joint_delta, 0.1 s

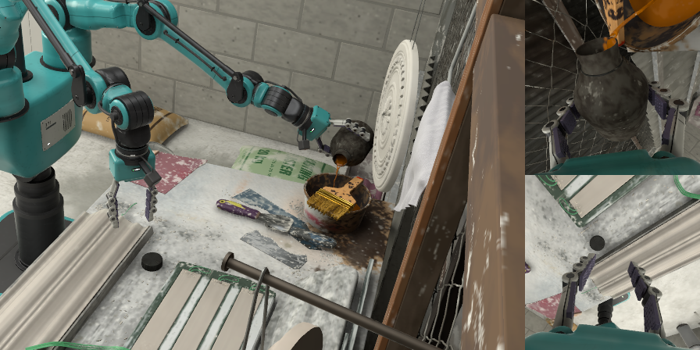R joints 28 43 116 0 90 -162, 595 -474 162, 0 0 -100, -71 -70 0, 64. L joints -13 78 109 -45 38 125, 990 64 155, 87 24 -44, -48 16 -86, 98. Torso joints 158. Camera 1082 -1419 994, -18 81 -55, 95 30 12

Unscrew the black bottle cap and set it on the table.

L499499502493500502490
